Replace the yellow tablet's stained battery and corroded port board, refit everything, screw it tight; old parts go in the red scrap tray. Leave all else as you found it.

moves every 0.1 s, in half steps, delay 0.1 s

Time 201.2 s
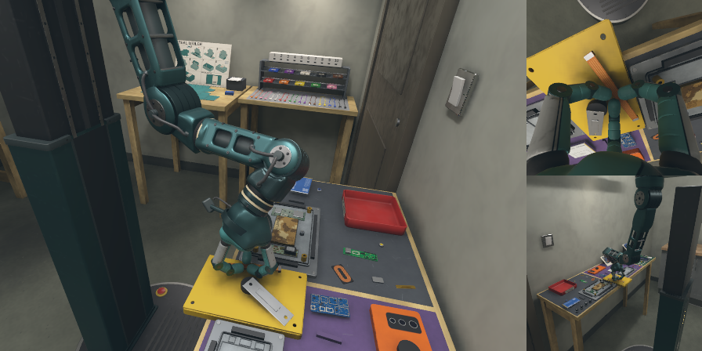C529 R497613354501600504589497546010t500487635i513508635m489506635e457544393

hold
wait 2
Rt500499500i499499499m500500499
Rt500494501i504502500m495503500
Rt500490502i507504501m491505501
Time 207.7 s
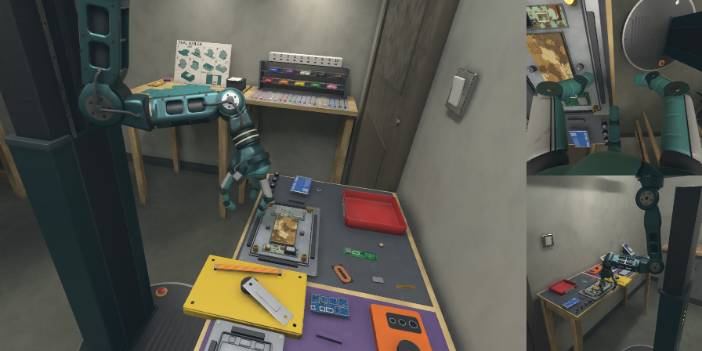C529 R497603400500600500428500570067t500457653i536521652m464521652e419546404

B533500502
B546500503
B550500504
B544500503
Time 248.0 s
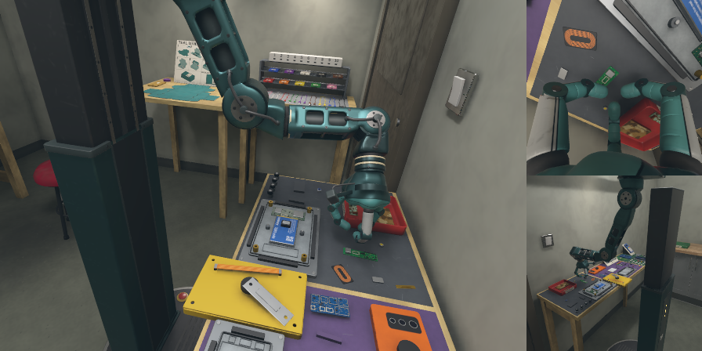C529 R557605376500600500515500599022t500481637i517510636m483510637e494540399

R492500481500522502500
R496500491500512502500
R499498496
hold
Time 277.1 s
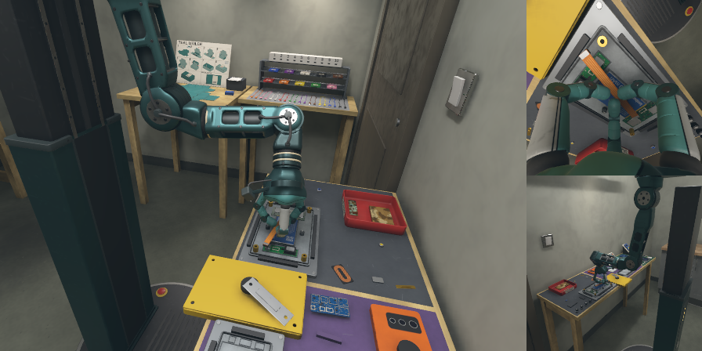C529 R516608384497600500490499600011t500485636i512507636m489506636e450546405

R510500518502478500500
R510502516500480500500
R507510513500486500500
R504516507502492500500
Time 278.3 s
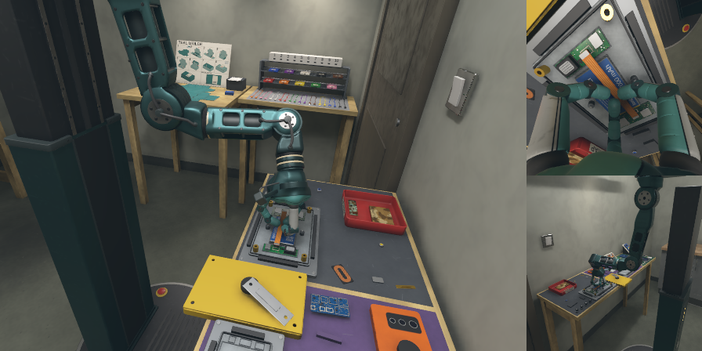C529 R518612387496600501475498597011t500485636i512507636m489506636e450546406

hold
R500502500
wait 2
Rm501499499
Rt500498500i501500499m498501499
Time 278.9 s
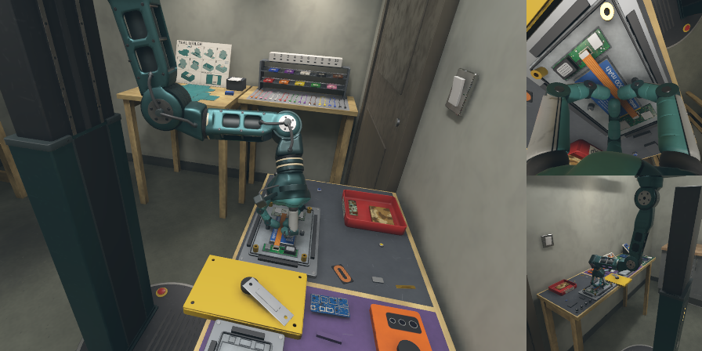C529 R518613387496600501475498597012t500484635i512507636m489506636e450546406

Rt500496500i504502500m494503500
Rt500495501i506503501m493504501
Rt500495501m494504501
Rt500496501m495503501
Rt500497501i503501500m496502501
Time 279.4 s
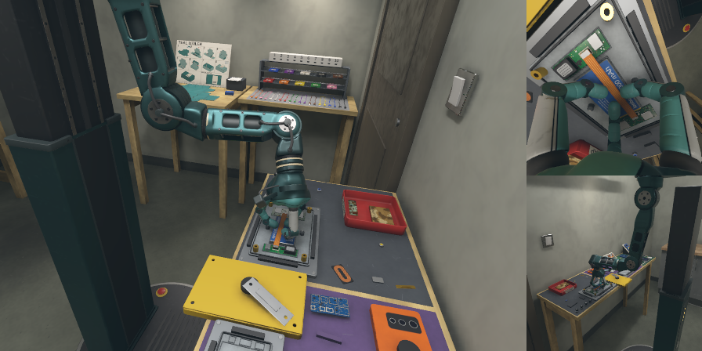C529 R518613387496600501475498597024t500479636i517510636m482510636e450546406

hold
R500500500t500499501
R500496500
R500494500500500502500t500500501
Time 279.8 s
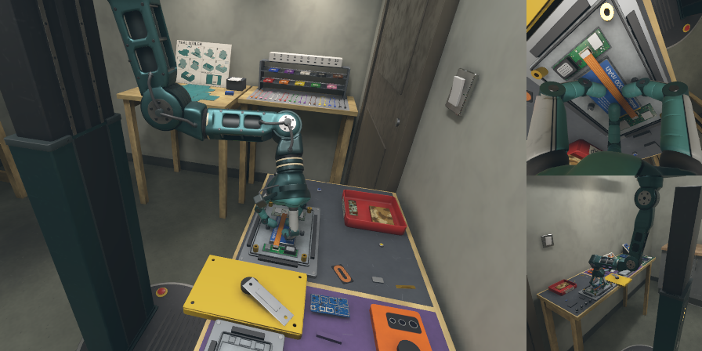C529 R518612387496600501475498597028t500478637i519511636m480511637e450546406

R498490500501498504500t500502499i498499499m502499499
R496490501502496508500t500504498i495497498m505497498
R494492499503492512500t500501499i499500500m501499499
R494496499503492514500t500500501m500500501
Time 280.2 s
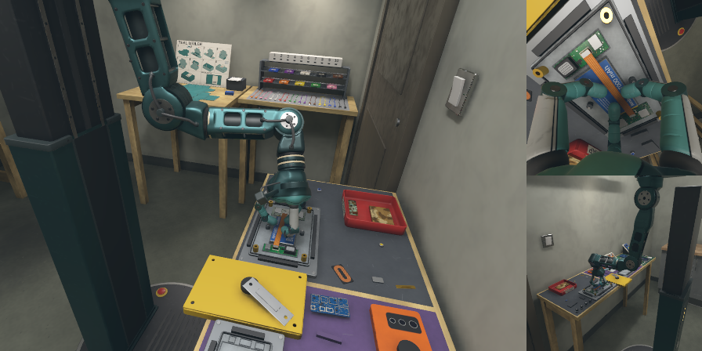C529 R517611388491600502472496596022t500480636i516509635m483510635e451546406

R494496499503492512500t500499501
R496498499502494508500
hold
R500500500500500502500
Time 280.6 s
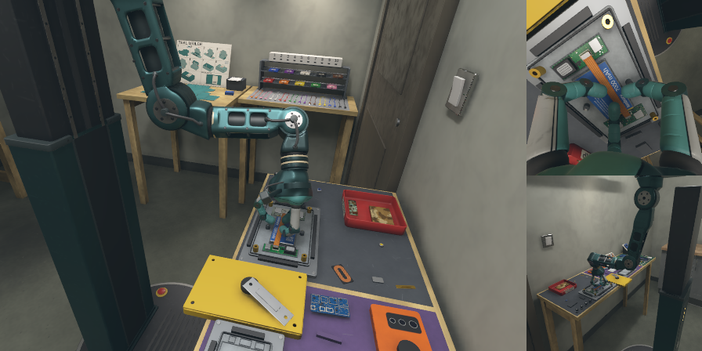C529 R516610387485599503469493595025t500479637i518510636m482510637e453546406

hold
hold
Rt500505500i496498501m505497500
hold
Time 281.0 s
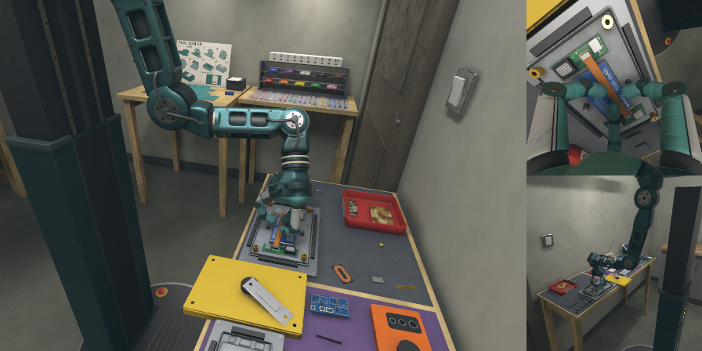C529 R516610387484599503469492595023t500481637i517510636m483510637e454546406

Rt500505500i496498500m505497500
Rt500504500i495497500m505497500
Rt500504500i495497500m505497500
Rt500504500i495497500m505497500
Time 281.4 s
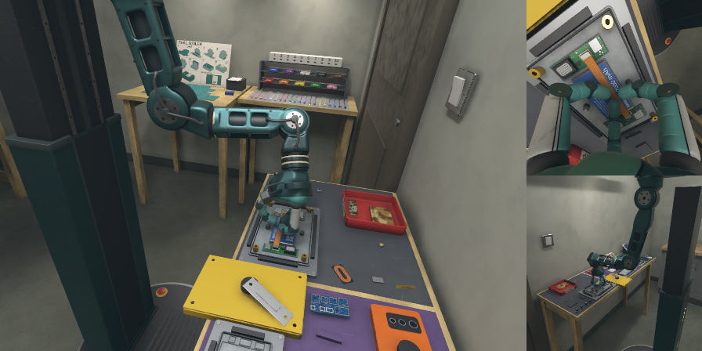C529 R516610387484599503469492595008t500487637i511506637m490506637e454546406

Rt500504500i495497500m505497500
Rt500504500i495497500m505497500
Rt500505500i495497499m504498499
Rt500505500i496498499
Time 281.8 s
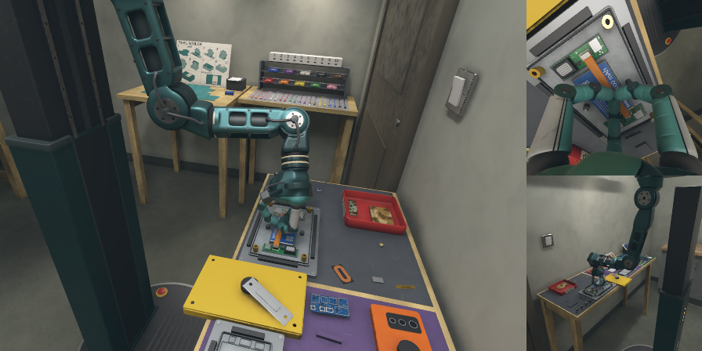C529 R516610387484599503469492595000t500492637i507504638m493504638e454546406

R500504500t500502498i496498497m504497497
R500512500t500502497i495497496m506497496
R500516500t500503498i494497496
R500516500t500503498
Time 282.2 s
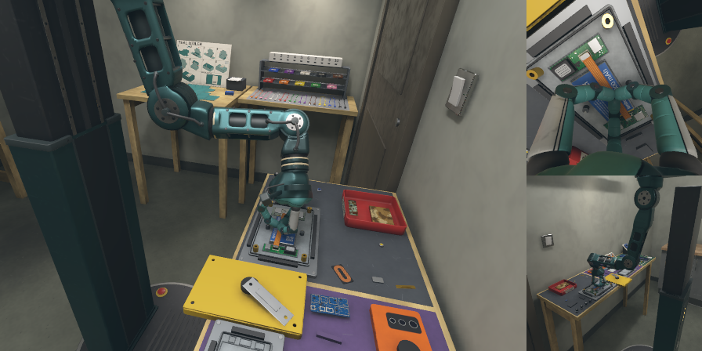C529 R516612387484599503469492595000t500492637i507504638m494503637e454546406

R498516500
R498520500
R498522498t500502499i495497497
Ri496498497
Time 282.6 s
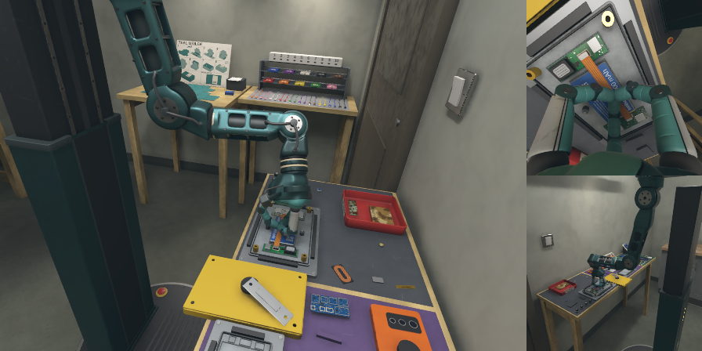C529 R516612388486599503469493595000t500492635i507504637m494503636e454546406

Rm504498499
Rt500501500
hold
R498512498t500499501i498499499m501499500
R498498498t500490502i506504500m493504501
R500488498t500481503i515509500m483510501
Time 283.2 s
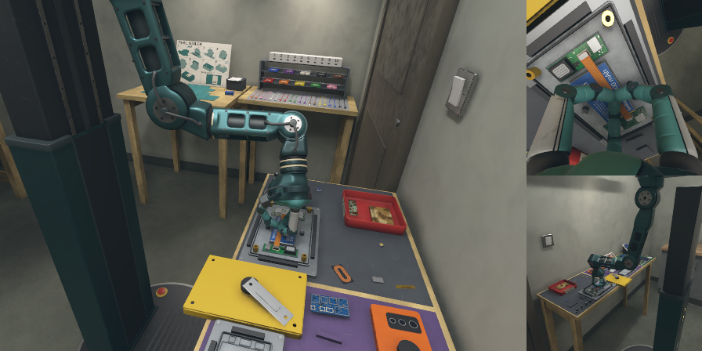C529 R516612387486599503469493595000t500491635i507504636m494504636e453546406

R500478500t500481501i517510500m481511501
R498478502
R497486503t500496499m494503500
R498496500
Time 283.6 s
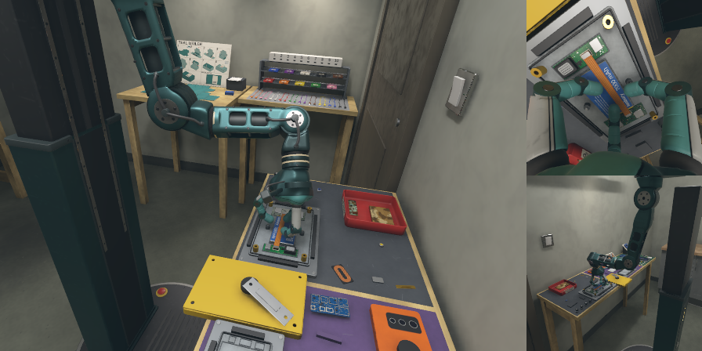C529 R516609388485599503469492595039t500471637i524514636m476514637e453546406

hold
hold
Rt500501500i499500500m501500500
R500498500
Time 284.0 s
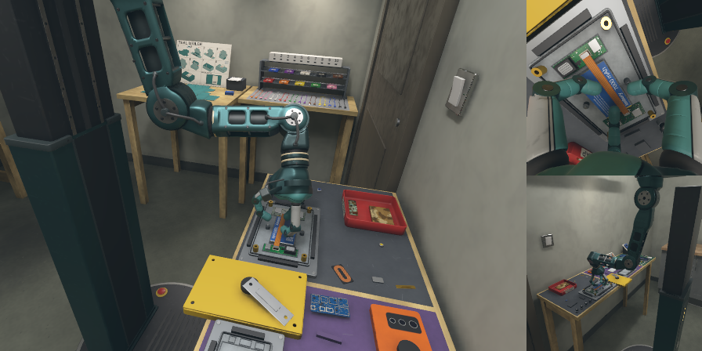C529 R516609387484599503469492595041t500471637i525514636m475514637e453546406

R500490500
R500482500
R499484496
R499490484500504502500
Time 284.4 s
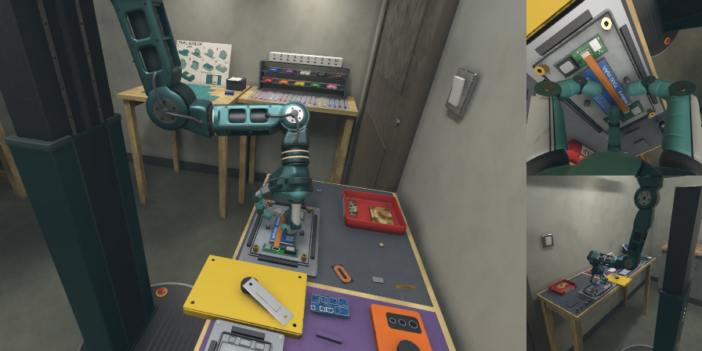C529 R515606387485599503469492595039t500472637i524514636m476514636e453546406

R493494448503516503500
R487498413506526507500
R485500391506532509500
R483500385506532509500
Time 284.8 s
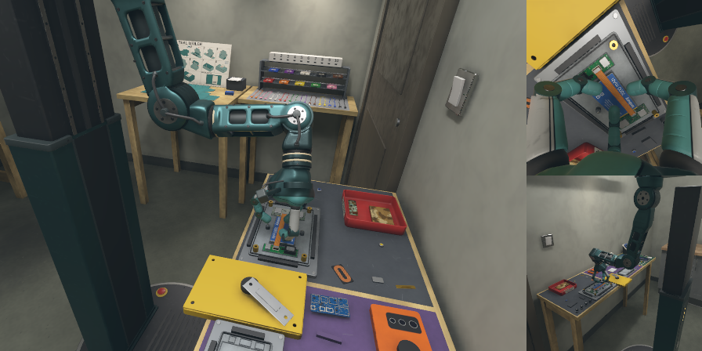C529 R513605372481598509485488598039t500472637i524514636m476514636e458545401

R483500385504532511500
R483500385504534511500
R484500389503532512500
R486502395503530512500
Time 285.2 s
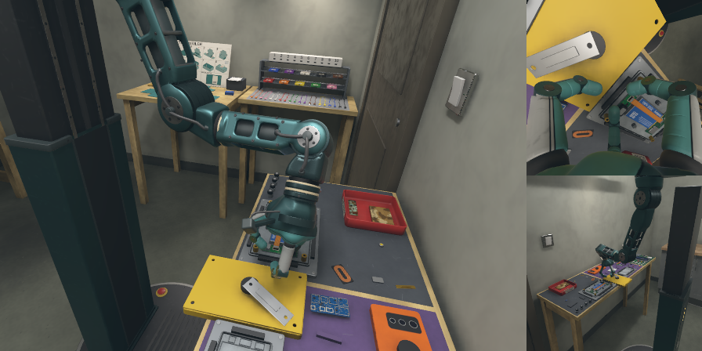C529 R510605351478596518507484598039t500472637i524514636m476514636e468539388

R489510421502522510500
R493518450501514506500
R495516478498506502500
hold
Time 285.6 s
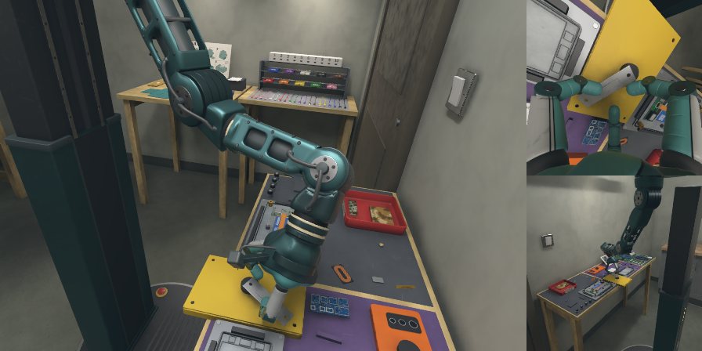C529 R508608336475594523522483596039t500472637i524514636m476514636e475533378

hold
hold
hold
hold
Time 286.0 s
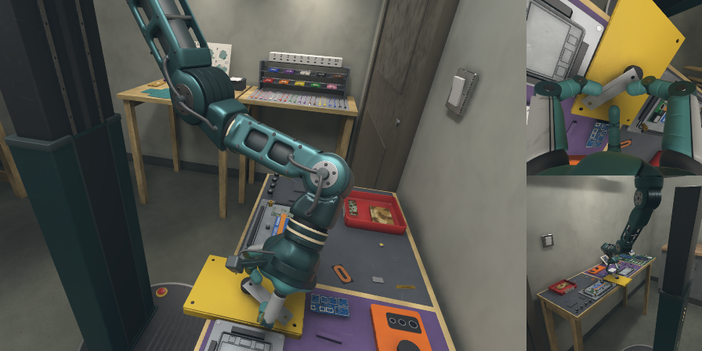C529 R508608337475594522522483596039t500472637i524514636m476514636e475533378

R502510498500498500500
R500520500500496500500
R500520500
R500514500
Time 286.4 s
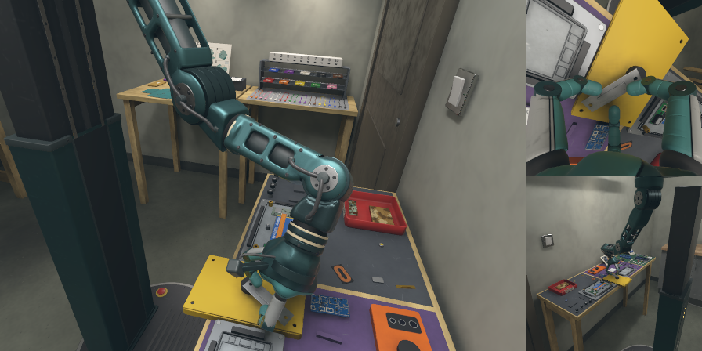C529 R508611336474594522520483596039t500472637i524514636m476514636e476532378

hold
R500502500
hold
hold
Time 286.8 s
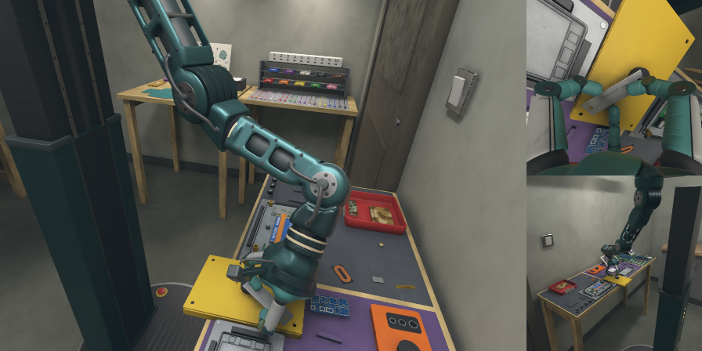C529 R508612336474594522520483596039t500472637i524514636m476514636e476532377

hold
Rt500502500i498499500m502499500
Rt500505500i496498500m504497500
Ri496498500
Rt500504500i496498500m504497500
Rt500503500i496498500m504497500
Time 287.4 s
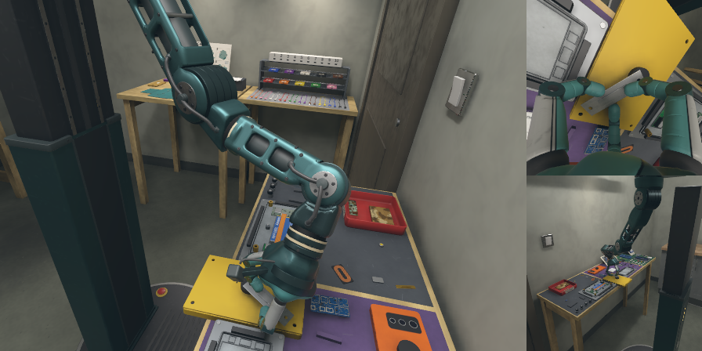C529 R508612336474594522520483596029t500477637i520511636m480512637e476532377

Rt500498500i496498500m500500499
Rt500499499i499500500m502499499
Rt500502498i498499498m504498497
Ri498499498m505497498
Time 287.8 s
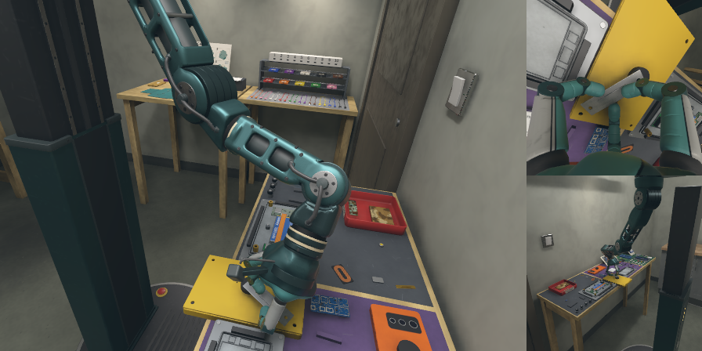C529 R508612336474594522520483596026t500477636i516509634m481511636e476532377

Rt500503499i497498498m505497498
Rt500503499
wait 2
R500496500
R500490500
R500482500
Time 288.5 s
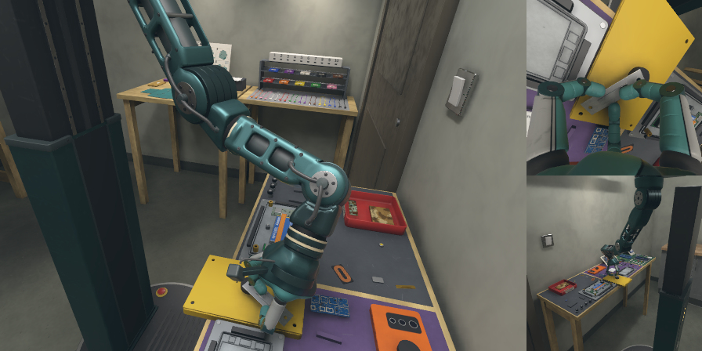C529 R508611336474594522520483596024t500477636i515508634m482511636e476532378

R501476504500498500500
R504476520500494498500
R508480539499490494500
R510488557498486490500
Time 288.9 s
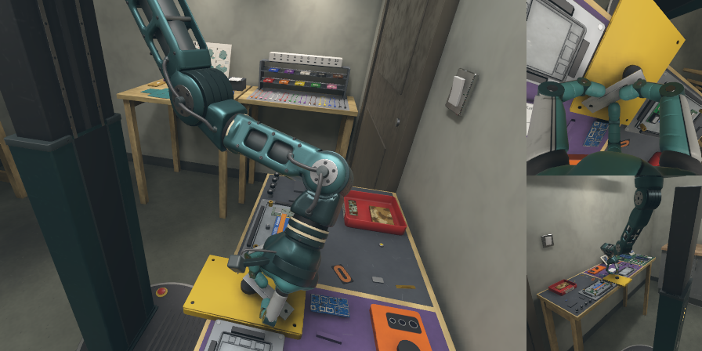C529 R509606340475595520516484597024t500477636i514508634m482510636e472536382

R512494565498484490500
R514498566496482491500
R514500565496482491500
R514500565496482491500
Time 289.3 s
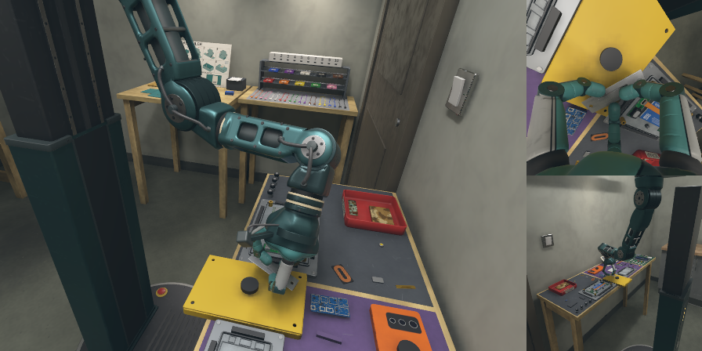C529 R511606352480597515504486599024t500477636i514508634m482510636e465541392

R514500565498482490500
R514500566498482490500
R514500566496482491500
R514500566496482491500
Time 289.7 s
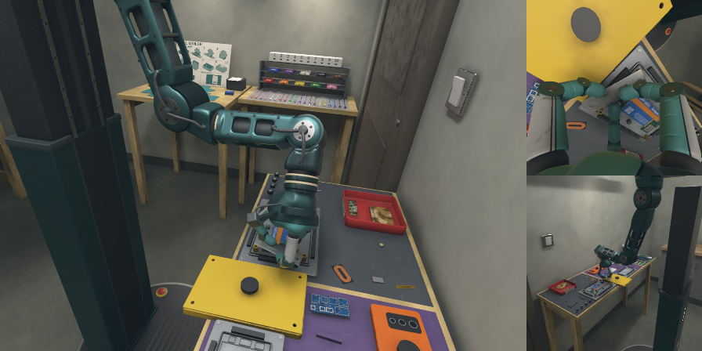C529 R515606367485598509489489599024t500477636i514508634m482510636e458544399

R514500565496482491500
R514500565496482491500
R516502564494482491500i501500501
R513508559494484493500
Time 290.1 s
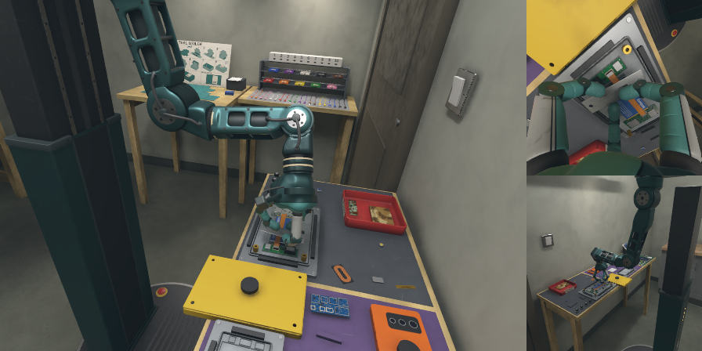C529 R517606379490599504477493597024t500477636i514508634m482510636e453546404

R511512549497486495500
R506518529499492496500
R503520514
R500514502
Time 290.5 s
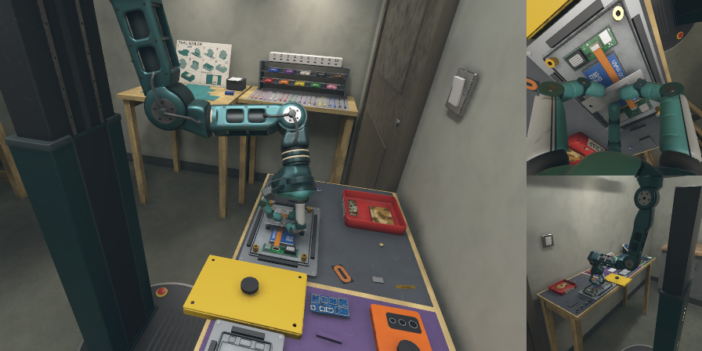C529 R519609387494600501469497595024t500477636i515508634m482510636e452546406

R500506500
hold
hold
R500504500498502500500
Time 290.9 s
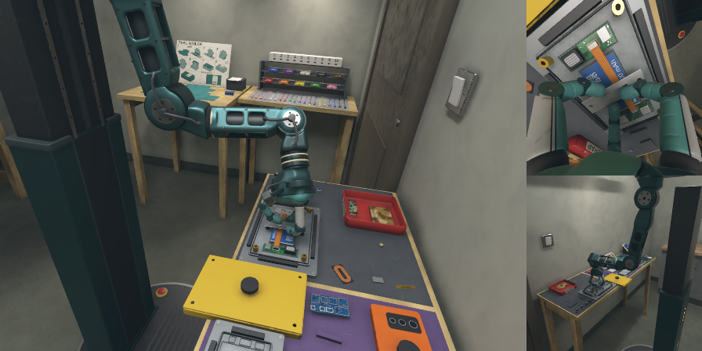C529 R519610388494600501469497595024t500477636i515508634m482510636e452546406

R498508502497504503500
R500508502497502503500
R500508502
R500508500
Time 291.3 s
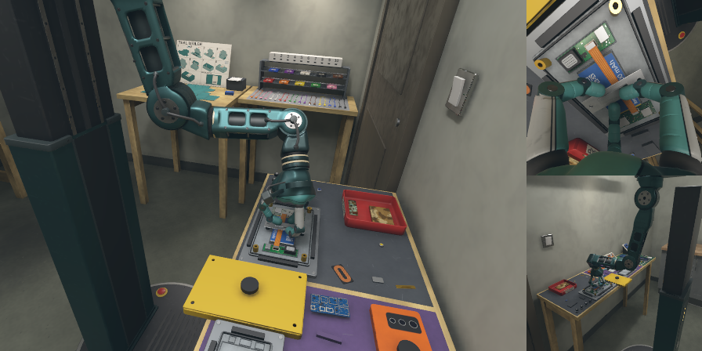C529 R519612388492600499470498595024t500477636i515508634m482510636e453546406

R498508500t500504498i501499500m503497498
Ri501499500
Ri501499501m503497498
Ri501499501
